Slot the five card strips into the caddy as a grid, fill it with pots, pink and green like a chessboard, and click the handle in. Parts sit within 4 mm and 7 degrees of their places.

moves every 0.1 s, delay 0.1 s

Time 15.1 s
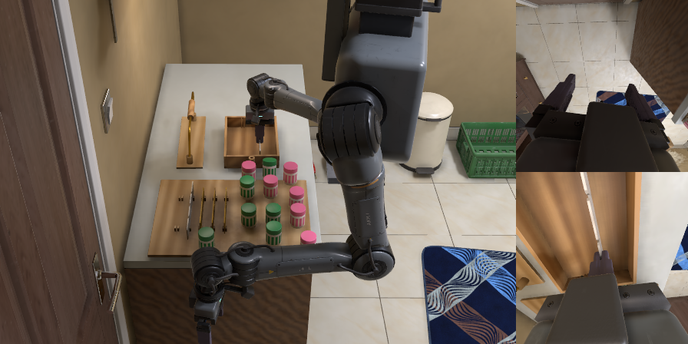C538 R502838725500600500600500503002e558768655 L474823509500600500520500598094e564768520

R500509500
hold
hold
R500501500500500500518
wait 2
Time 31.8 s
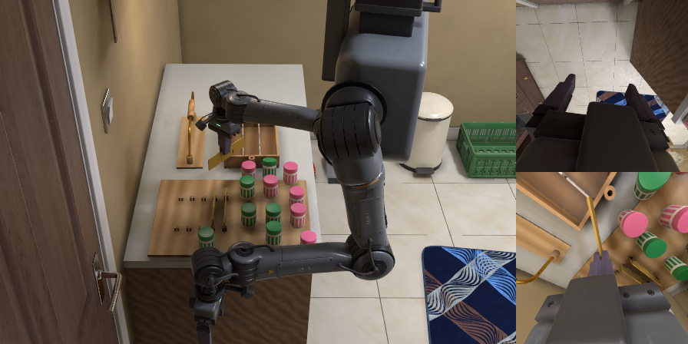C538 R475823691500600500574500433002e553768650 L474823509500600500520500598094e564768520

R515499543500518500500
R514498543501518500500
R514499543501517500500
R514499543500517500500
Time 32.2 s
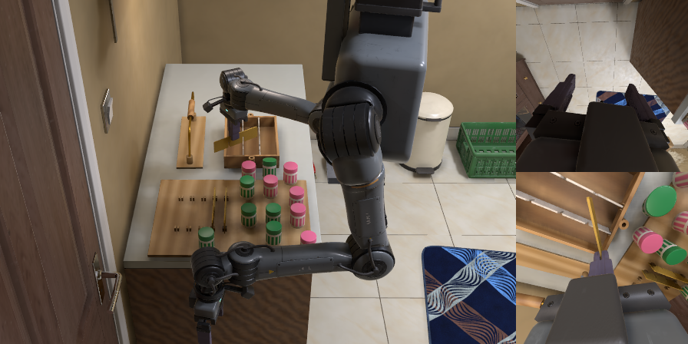C538 R482822710500600500553500415002e551766655 L474823509500600500520500598094e564768520

R514498543500518500500e492494516
R514498543501518500500e492493518
R515499543501517500500e490491520
R514499542500517500500e489489521
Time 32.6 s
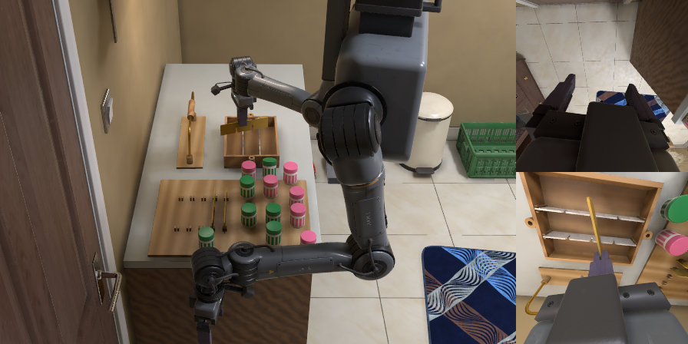C538 R488822729500600500528500404002e547763663 L474823509500600500520500598094e564768520

R513502540500516500500
R511506536501515500500
R507510523501510500500
R504511512500505500500
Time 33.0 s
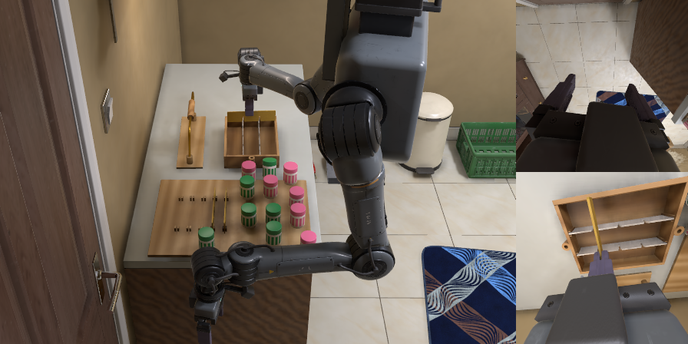C538 R493823746500600500505500400002e541758672 L474823509500600500520500598094e564768520

R502508504
hold
hold
hold
hold
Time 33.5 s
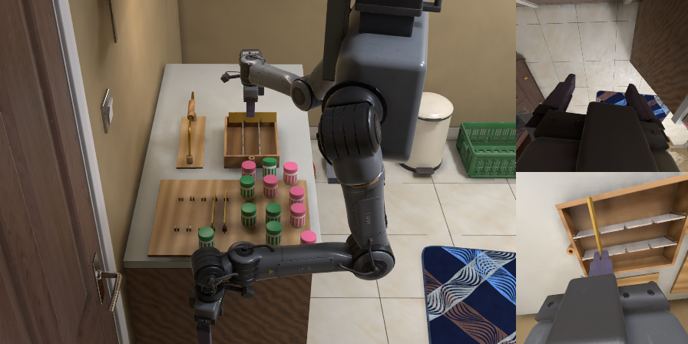C538 R494826748500600500503500400002e539756674 L474823509500600500520500598094e564768520

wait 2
R498504500
R496508501
R496509500
R499509501
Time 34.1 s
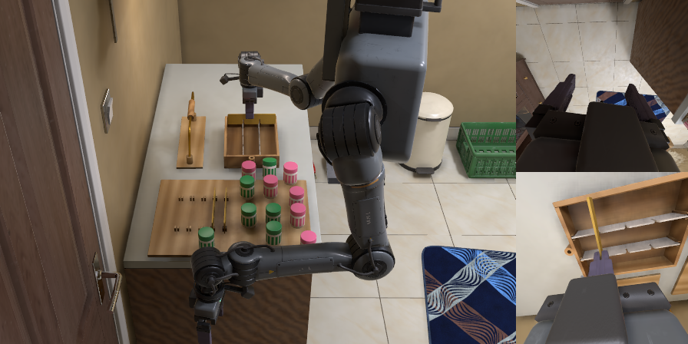C538 R493828748500600500503500400002e538755674 L474823509500600500520500598094e564768520

R500510500
R500512500
R500519500
R501525499
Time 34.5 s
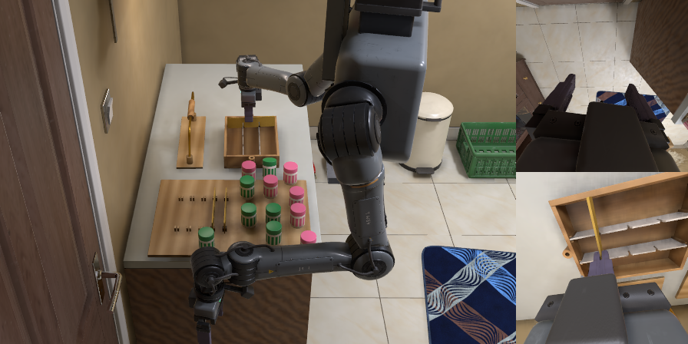C538 R492833748501600500502500400002e536754675 L474823509500600500520500598094e564768520

R503524499
R504523498
R504524498
hold
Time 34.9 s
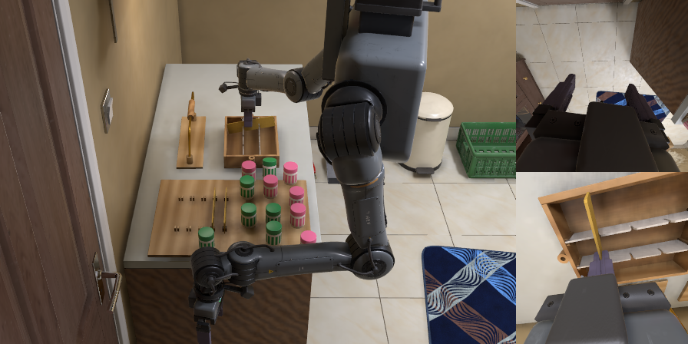C538 R492837748500600499503499400003e534752677 L474823509500600500520500598094e564768520

hold
R505513498
R504508498
R504504498
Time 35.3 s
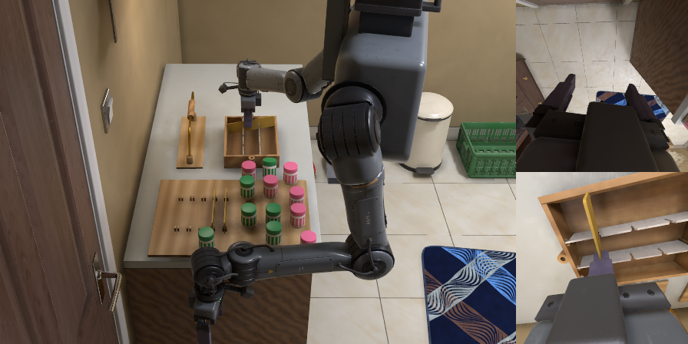C538 R492837748500600499503499400002e534752677 L474823509500600500520500598094e564768520

R504501498501500499500
R504500498
hold
hold
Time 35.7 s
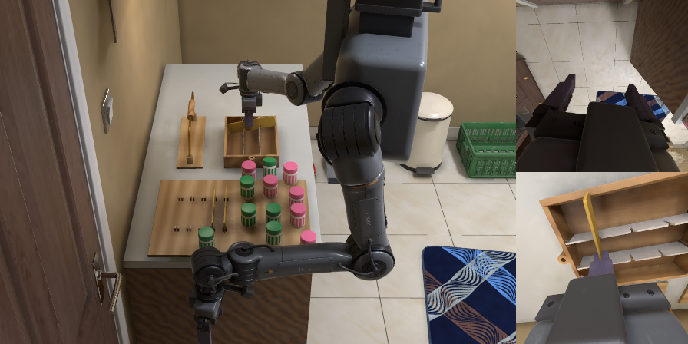C538 R493837748500600500503500400002e535753675 L474823509500600500520500598094e564768520

hold
R501496500
R501490500
R500486500
R500486500
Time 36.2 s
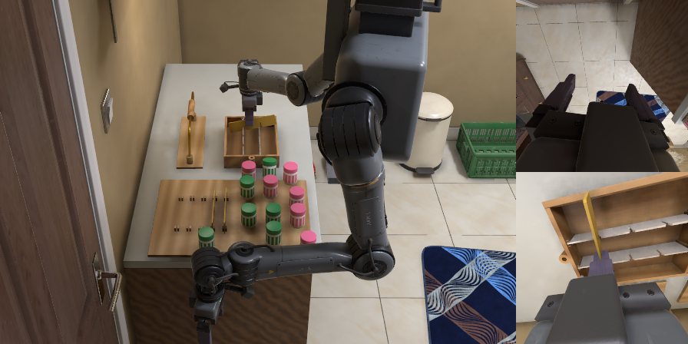C538 R493835748500600500503500400002e535754675 L474823509500600500520500598094e564768520

R500486500
R500485500
R500485500
R500485500
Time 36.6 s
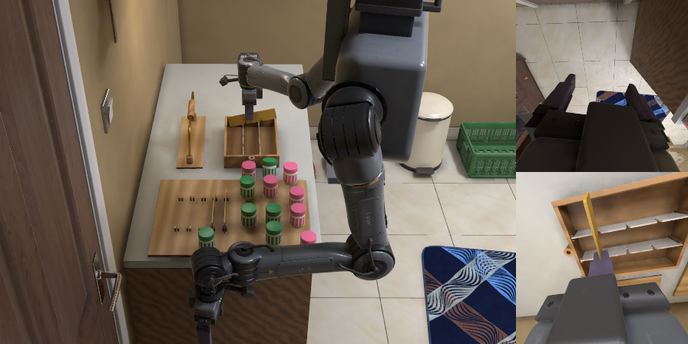C538 R493828748500600500503500400002e537755674 L474823509500600500520500598094e564768520

R499487500
R499489500
R500494500
hold
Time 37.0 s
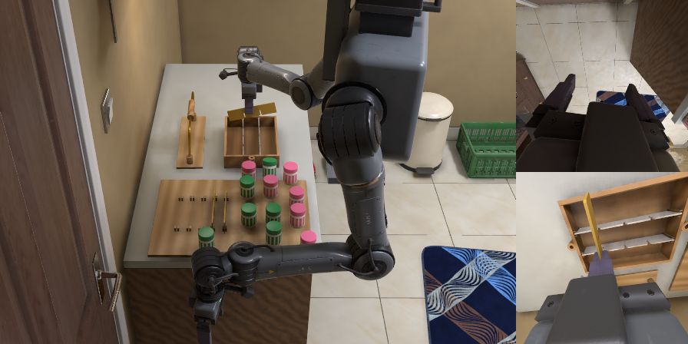C538 R493822748500600500503500400002e539756674 L474823509500600500520500598094e564768520

R500500500
hold
R500498500
R500492500
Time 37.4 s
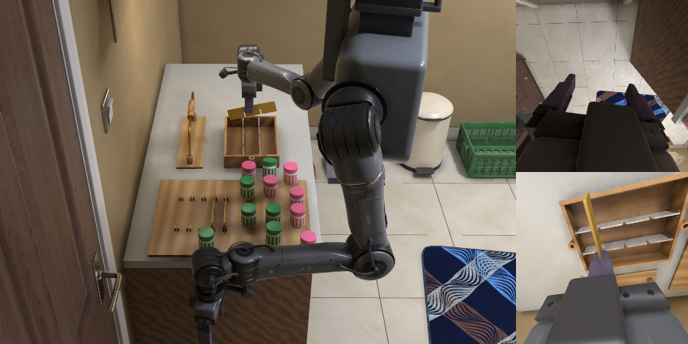C538 R493822748500600500503500400002e539756675 L474823509500600500520500598094e564768520

R500484499
R497478493
R492477484
R485487471
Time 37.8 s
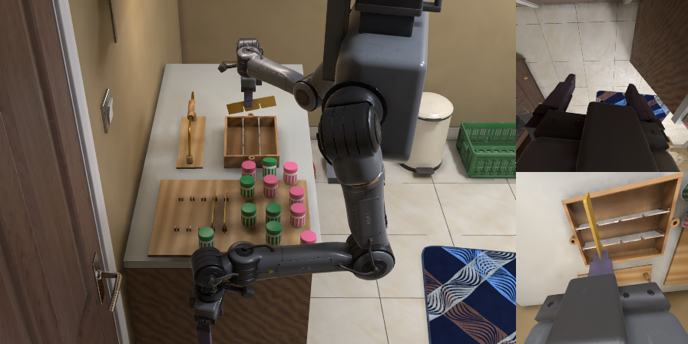C538 R492814745500600500503500400002e541757675 L474823509500600500520500598094e564768520

R479499461
R477508456
R478512456500501500500
R478514457
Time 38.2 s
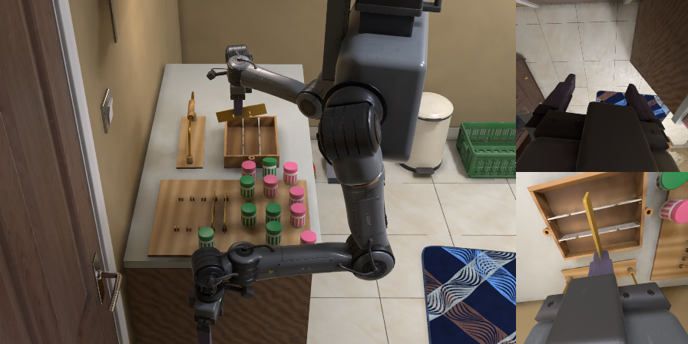C538 R483814728500600500503500400002e543760669 L474823509500600500520500598094e564768520

R478514457
R477513456e497506479
R478513457
R478513457
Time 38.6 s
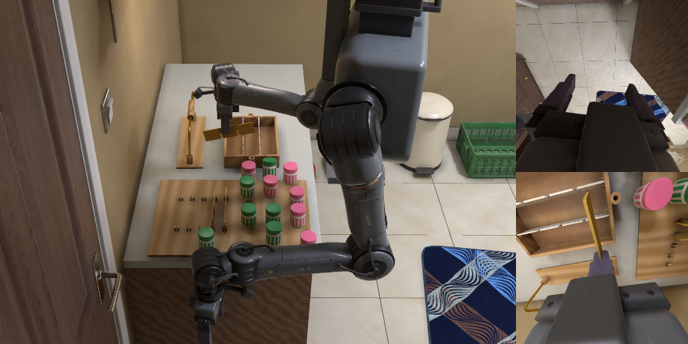C538 R473820709501600501502501400002e542762660 L474823509500600500520500598094e564768520

R477513457499501501500
R477513457
R479515458
R481517462
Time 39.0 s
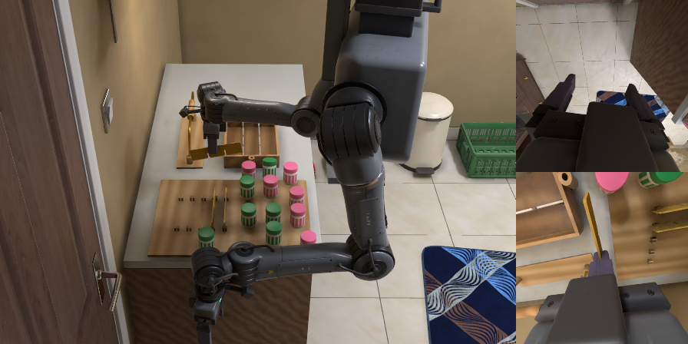C538 R463826690500600500501500400002e538763651 L474823509500600500520500598094e564768520

R483517468
R490518481
R497518493
R500515499
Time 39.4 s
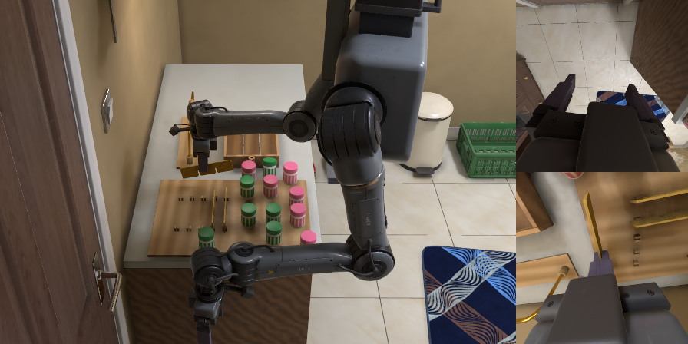C538 R457834678500600500501500400002e532761642 L474823509500600500520500598094e564768520

R500511500
R500509500
R500509500
R500508500
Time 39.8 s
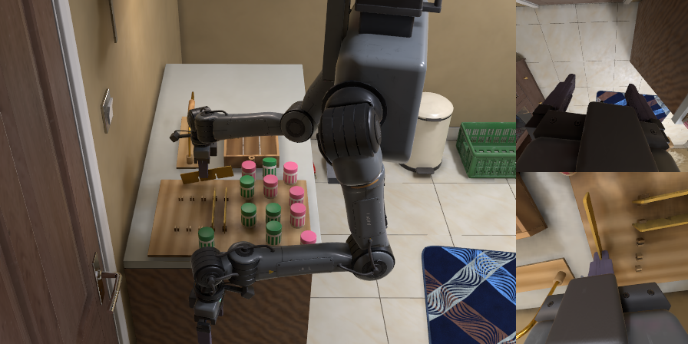C538 R457839678500600500501500400002e530760640 L474823509500600500520500598094e564768520

R500509500
R500509500
hold
R500505499
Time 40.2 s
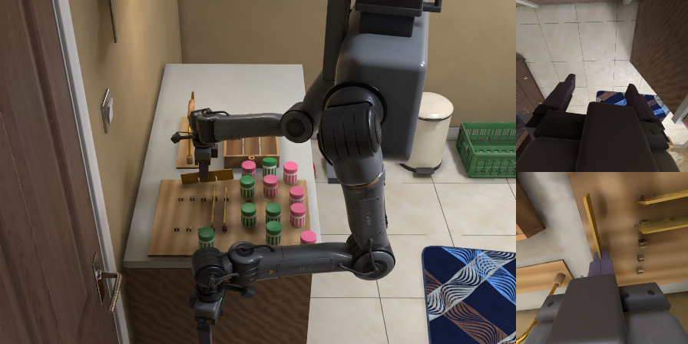C538 R457841678498600499501499400003e530760639 L474823509500600500520500598094e564768520

hold
R500504499501501498513
hold
R500504499500500498500
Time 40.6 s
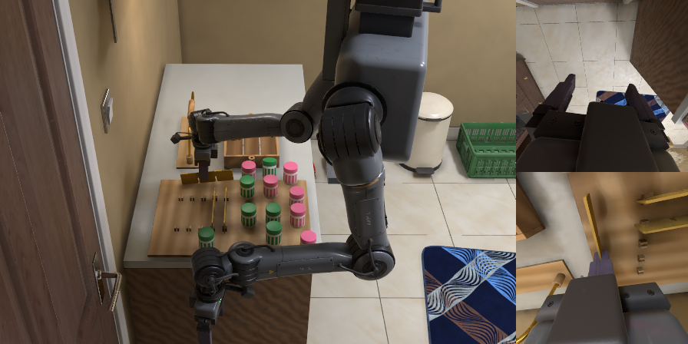C538 R457841678498600500501500400002e530760639 L474823509500600500520500598094e564768520

hold
hold
hold
R501499501
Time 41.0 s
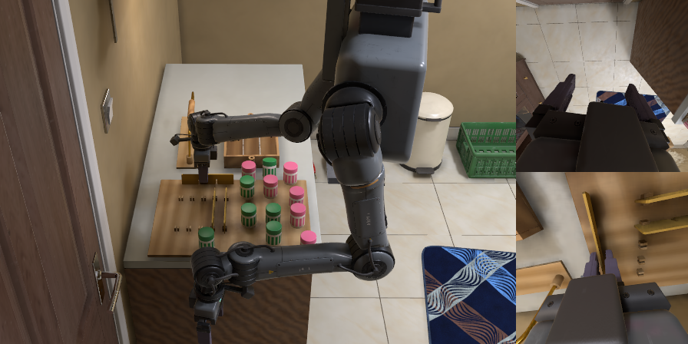C538 R457842678499600500501500400015e529760639 L474823509500600500520500598094e564768520

R501498501
R500496500
hold
hold
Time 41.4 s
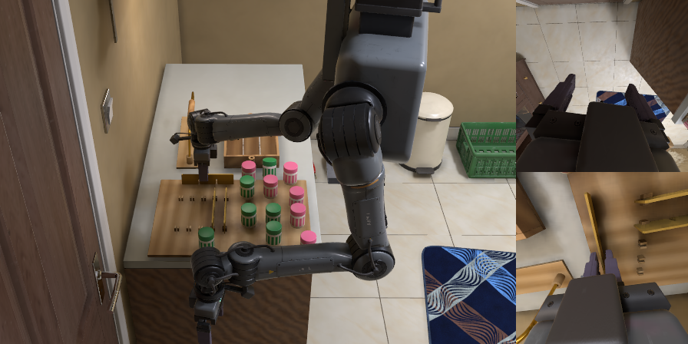C538 R457841678500600500501500400015e529760640 L474823509500600500520500598094e564768520

hold
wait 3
R502500501
R504500501500500500485
R504500500
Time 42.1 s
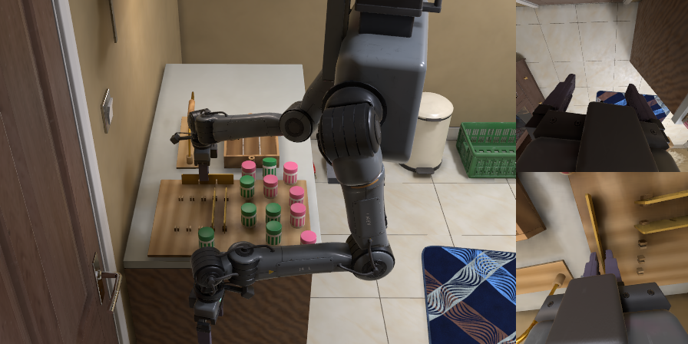C538 R458841678500600500501500400015e530760640 L474823509500600500520500598094e564768520

hold
hold
R500500500
hold
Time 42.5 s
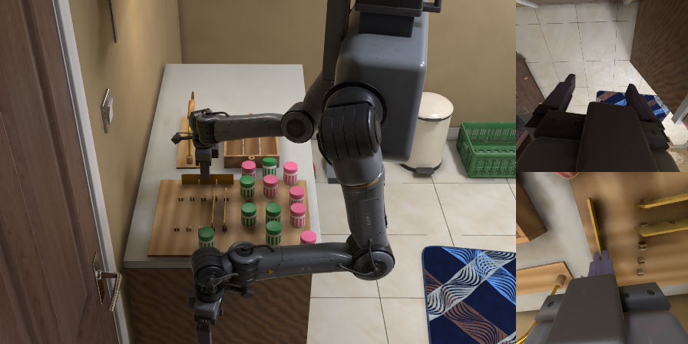C538 R458841678500600500501500400002e531760640 L474823509500600500520500598094e564768520

hold
hold
R500492500e505502504
R500482501
R502470505
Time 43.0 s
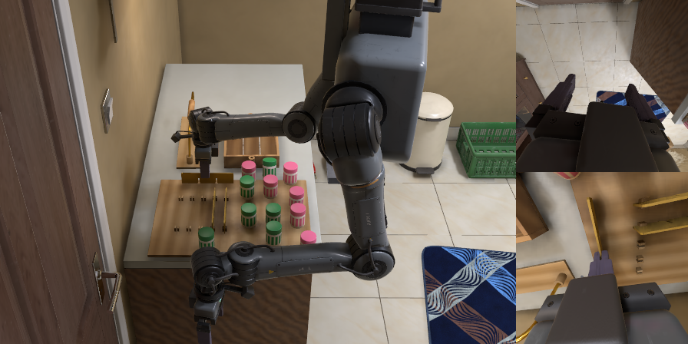C538 R458838678500600500501500400002e531761640 L474823509500600500520500598094e564768520

R504461509
R510463520
R516471531
R520482539500499499500
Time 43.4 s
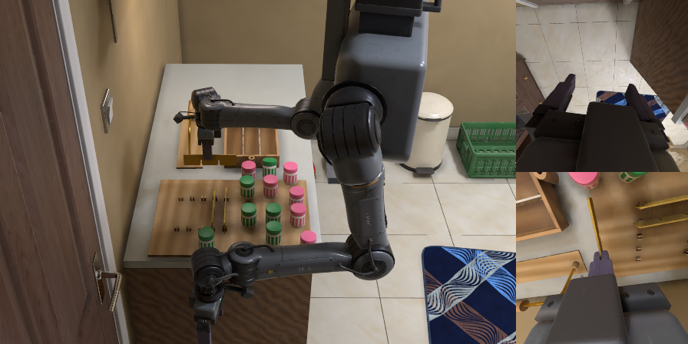C538 R461823685500600500501500400002e537763648 L474823509500600500520500598094e564768520

R522491542
R522497543
R522501544
R523502544500500500500
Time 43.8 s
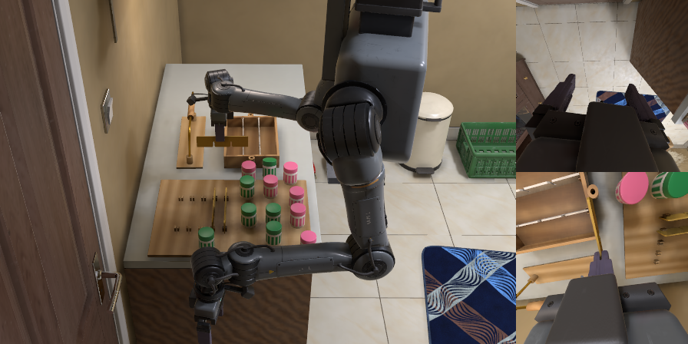C538 R471819703500600500502500400002e542763658 L474823509500600500520500598094e564768520

R523502544
R522502544
R522502544
R522502544
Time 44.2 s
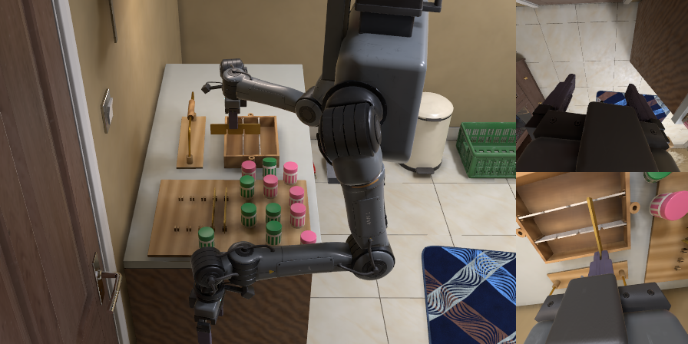C538 R481821723500600500502500400002e542762663 L474823509500600500520500598094e564768520

R522502543500499500500
R521505542
R520509539
R514511527
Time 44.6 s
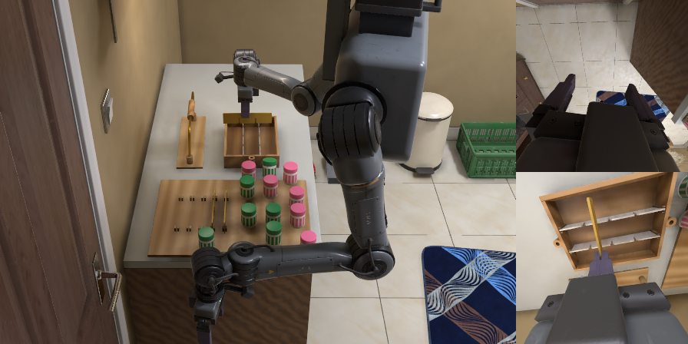C538 R491823742500600499503499400002e540758670 L474823509500600500520500598094e564768520

R507512514
R502508505
R500502501
hold
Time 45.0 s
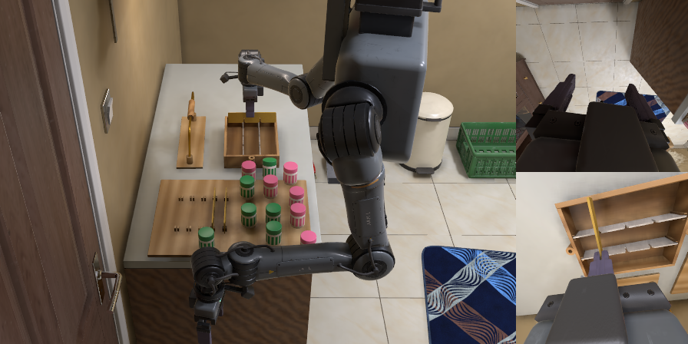C538 R493827748500600500503500400002e537755674 L474823509500600500520500598094e564768520

hold
hold
R500500500
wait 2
R499503500
R497505500e500500500
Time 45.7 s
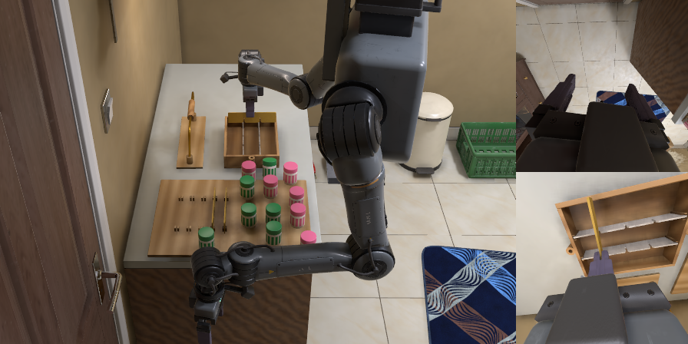C538 R494827748500600500503500400002e537755674 L474823509500600500520500598094e564768520

R497506500
R500506501
hold
hold
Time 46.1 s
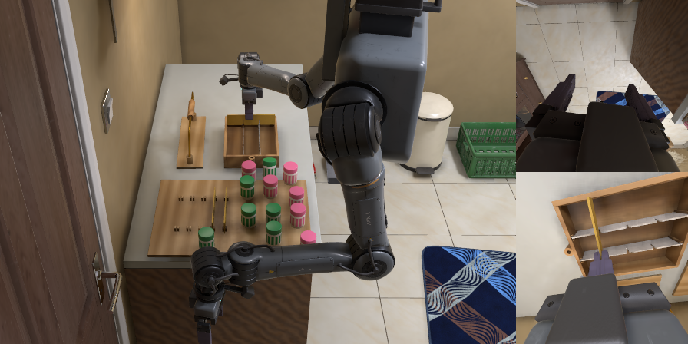C538 R493829748500600500503500400002e537755675 L474823509500600500520500598094e564768520

R500500500
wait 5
R499501500
R499502500
R499504500
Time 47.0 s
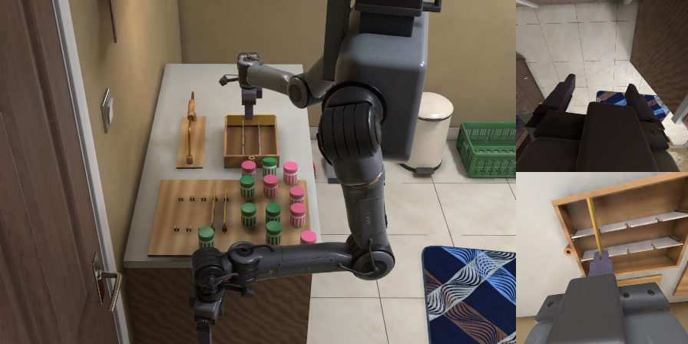C538 R492829748500600500503500400002e537755675 L474823509500600500520500598094e564768520

R500506500
R500508500
R500511500
R500515500
